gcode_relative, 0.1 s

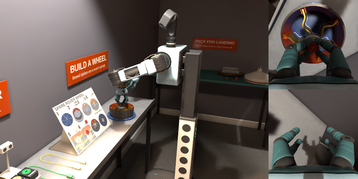R 465 -292 166, 66 -10 -74, 44 -75 49, 69, tips 19 -43 131, 19 43 131, -19 43 131, -19 -43 131. L 410 -7 94, 1 1 -100, 72 70 1, 6, tips 18 12 131, 19 -10 131, -19 -13 131, -19 12 131. Base. Camera -266 1591 762, 32 -90 -30, -94 -34 2

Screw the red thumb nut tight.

T1 G91 G1 X0.0 Y0.0 Z0.0 A0.0 B0.0 C0.0 S69.8
T2 G91 G1 X0.0 Y0.0 Z0.0 A0.0 B0.0 C-9.2 S0.0
